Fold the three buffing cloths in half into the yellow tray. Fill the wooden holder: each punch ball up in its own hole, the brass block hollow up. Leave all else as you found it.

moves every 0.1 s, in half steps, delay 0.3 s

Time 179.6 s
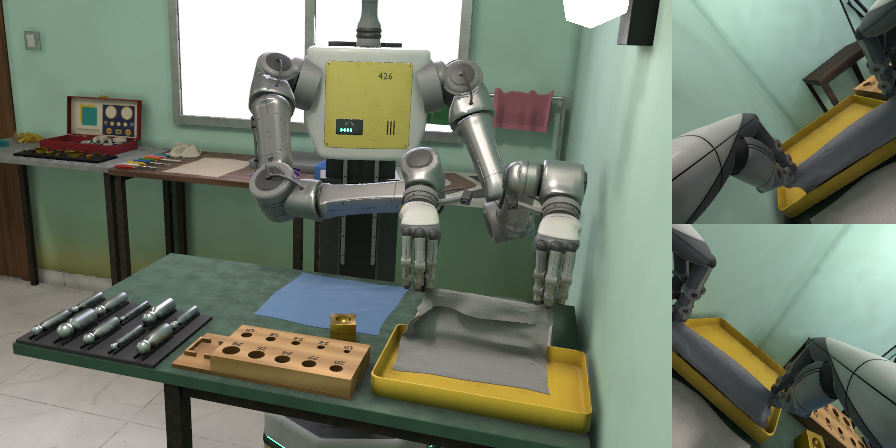C516 R542602513495595469485469406000t517541635i526554636m507550634r489551632e472582594 L590602500491595470528531591000t517459635i525450634m507446637r489448632e604600616

Rt502514495 Lt502485495
Rt502514496 Lt502485495
Rt502514496 Lt502485495
Rt502514496 Lt502485495
Rt502514495 Lt502485495
Rt502514495 Lt502485495
Rt502514495 Lt502485495
Rt502514495 Lt502485495
Rt502514495 Lt502485495
Rt502514495 Lt502485495
Rt502514496 Lt502485495
Rt502514496 Lt502485495
Rt502514496 Lt502485495
Rt502514495 Lt502485495
Rt502514495 Lt502485495
Rt502514495 Lt502485495
Rt502514495 Lt502485495
Rt502514495 Lt502485495
Rt502514496 Lt502485495
Rt502514496 Lt502485495
Rt502514496 Lt502485495
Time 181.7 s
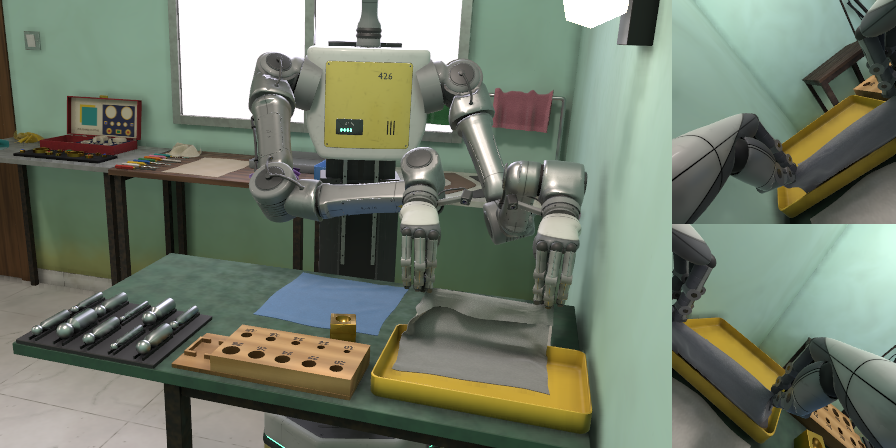C516 R542602513495595469485469406000t517542635i526554636m507550634r489551632e472582594 L590602500491595470528531591000t517459635i525450634m507446637r489448632e604600616

Rt501514495 Lt502485495
Rt501513495 Lt502485495
Rt501512496 Lt502485495
Rt501512496 Lt502485495
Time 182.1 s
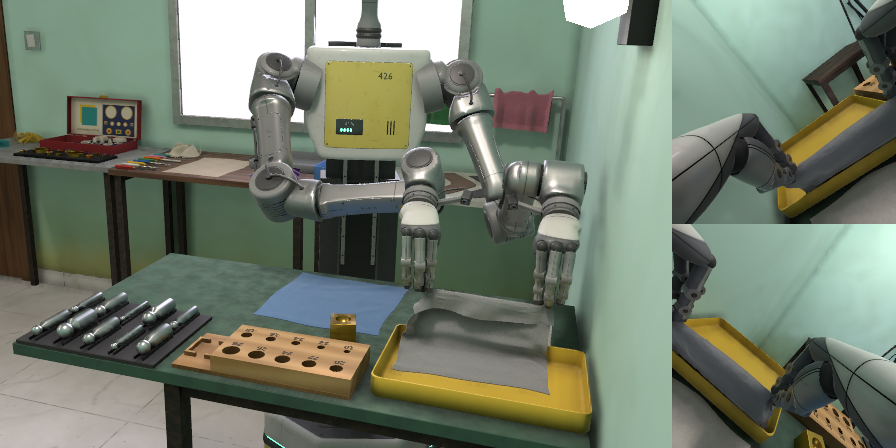C516 R542602513495595469485469406000t517543635i525551635m507550635r489551632e472582594 L590602500491595470528531591000t517458635i525450634m507446637r489448632e604600616

Rt501512496 Lt502485495
R498494502t500502499i499503500m500504500r500504500 L498492502t502485495
R498488500 L498488498t502485495
R496480497498502500500t500503499 L497480495t502485495
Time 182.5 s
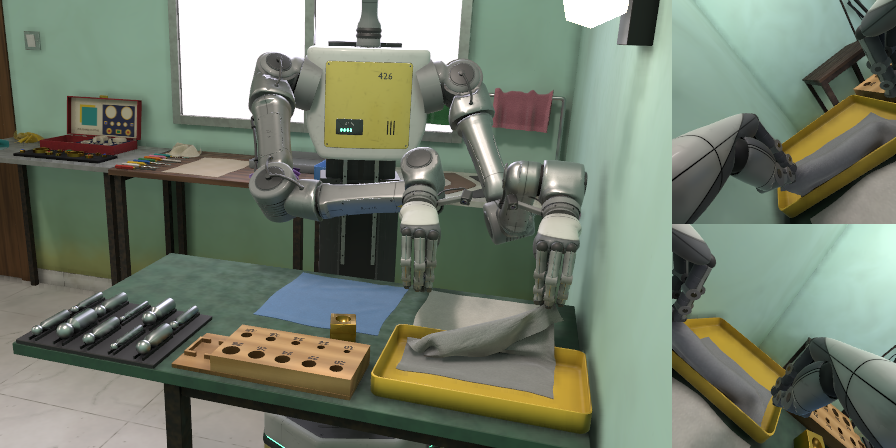C516 R542602513495595469485469406000t517543635i525551635m507550635r489551632e472582594 L590602500491595470528531591000t517458635i525450634m507446637r489448632e604600616

R497476495498504502500t501506499i500501500 L495476493498500500500t502485495
R495470493498504502500t501507498i500500499m499500500 L493470491t502485495
R495466491498504502500t501506498i501501500 L494464487496500501500t502485495
R493460489496504499500t501504498m500499500 L492460483t502485495
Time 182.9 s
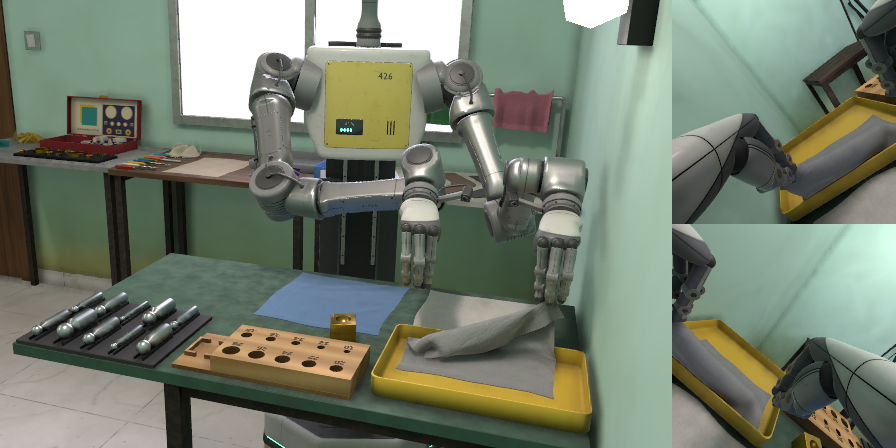C516 R541600512495595469484468406000t517542635i524552635m507554635r489555632e472581593 L590600500491595470528531591000t517458635i525450634m507446637r489448632e604599615

R494456485494504499500t501505498 L493456481496500501500t502485495e490476472
R492454483494502501500 L491454479494500501500t502485495
R491456481494502501500i500502500e503470482 L489454478494500501500t502485495
R491454481494502501500t501505499i500502500 L489454476494500501500t502485495
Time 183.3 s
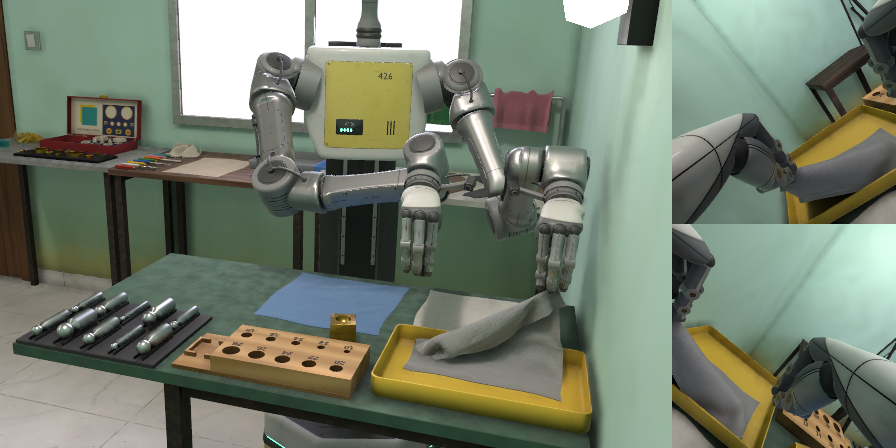C516 R541593509494594467482466408000t517542634i525552635m506554635r489555632e474578591 L589593496491594468527533590000t517458635i525450634m507446637r489448632e604596611

R491454479494502501500i500502500 L491454477494500503500t502485495
R491454479494500501500 L491454477492500503500t502485495
R489456476492500501500t501504498i501502500 L491454477492500501500t502485495
R487456474492500501500i501503500 L489454474492500501500t502485495
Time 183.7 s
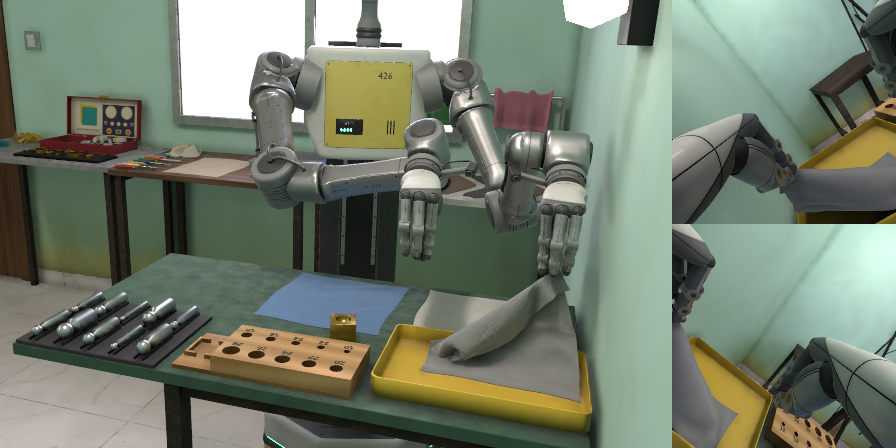C516 R540585505492593464481463409000t517542634i525552635m507554635r489555632e474573588 L587585491490593465527537589000t517458635i525450634m507446637r489448632e602591606

R488458472492500503500i501503500 L487456474492500503500t502485495
R488462470490500503500i501502500 L488462470492500503500t502485495
R487466466490500501500i501502500 L487466466490500503500t502485495
R485476462492500501500i500503500e495474489 L487474462490500503500t502485495
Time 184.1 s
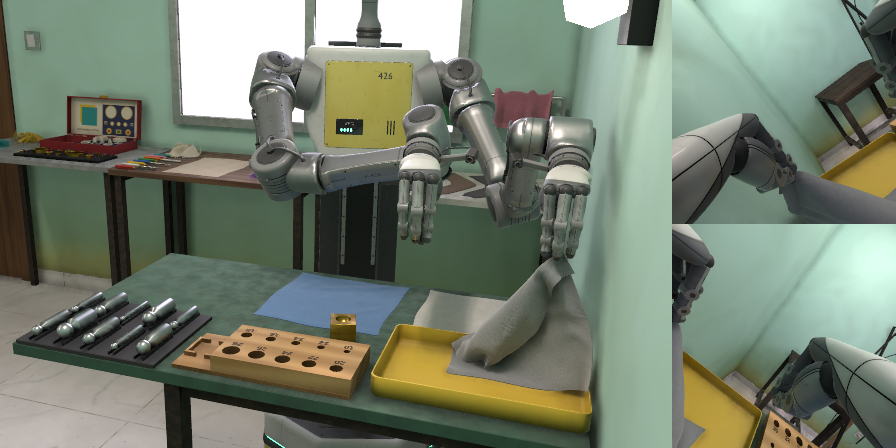C516 R538575499491591459481458411000t517542634i525552635m507554635r489555632e474568586 L586575485488591460527542587000t517458635i525450634m507446637r489448632e601586601

R483482459492500501500i500503500 L483482459492500501500t502485495
R483486459492500501500i500503500 L483486459494498501500t502485495
R485488462492500501500t501504499i501503500 L485488462494498501500t502485495
R487492466i501503500 L487490466494500501500t502485495
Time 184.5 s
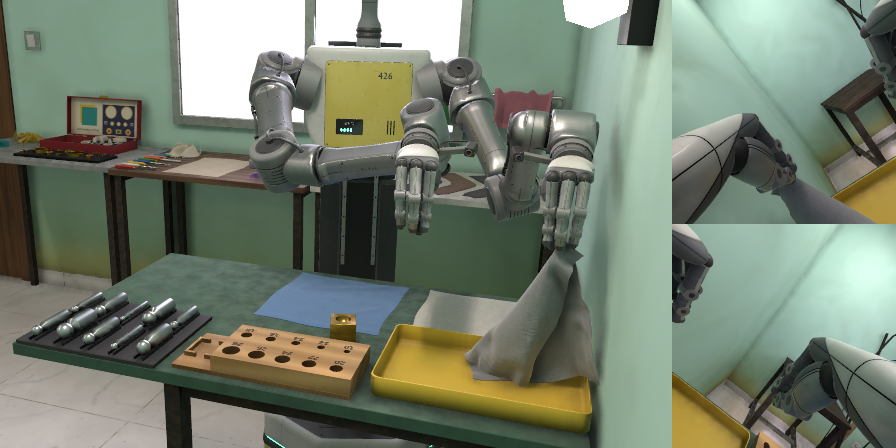C516 R535569491490588454482453414000t517542634i525552635m507553635r489555632e474563583 L583570477486588454526548584000t517458635i525450634m507446637r489448632e599581597

R488496470496500499500i501503500 L488494470494500501500t502485495
R489496474496500499500i501503500 L489496476t502485495
R491496481t501503499i501503500 L491496481496500499500t502485495
R492496487496498499500i501503500 L492494487t502485495
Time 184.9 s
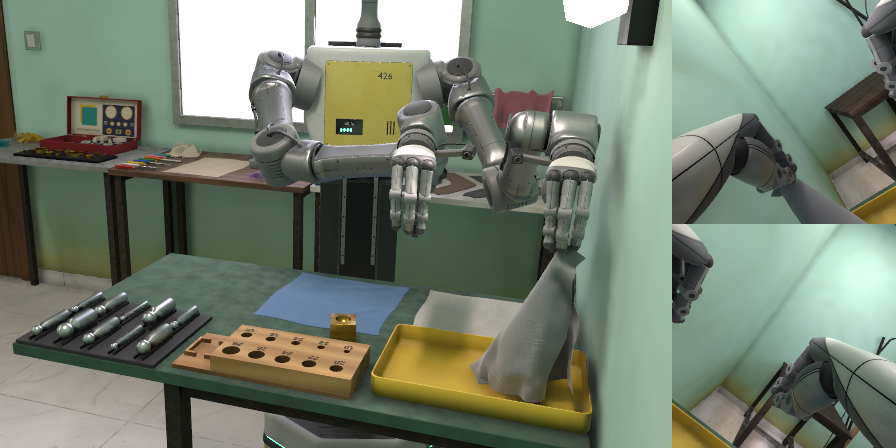C516 R533568483489586450482449416000t517542634i525552635m507553635r489555632e474560582 L581568468485586452525551582000t517458635i525450634m507446637r489448632e596575593

R493496491i501503500 L493498491498500502500t502485495
R495498495i501503500 Lt502485495
Ri501503500 Lt502485495
Lt502485495
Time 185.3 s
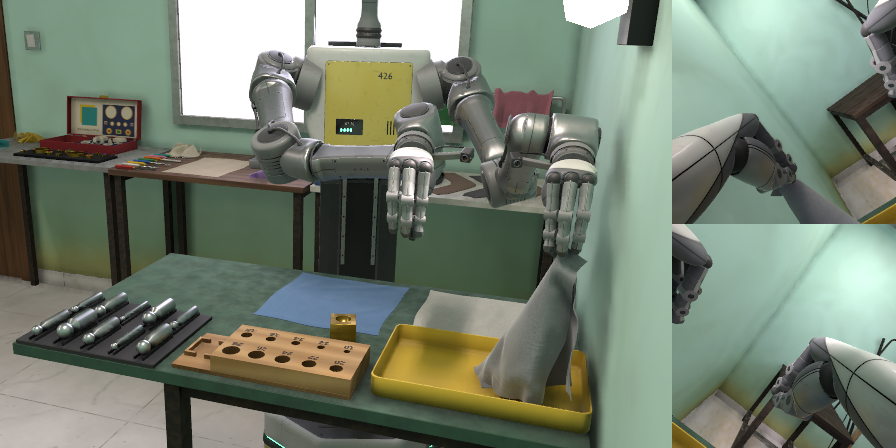C516 R531567478489585449482448417000t517542634i525552635m507553635r489555632e475558582 L580568464485585450525552581000t517458635i525450634m507446637r489448632e594571590

Lt502485495
L498496502t502485495
Lt502485495
Lt502485495
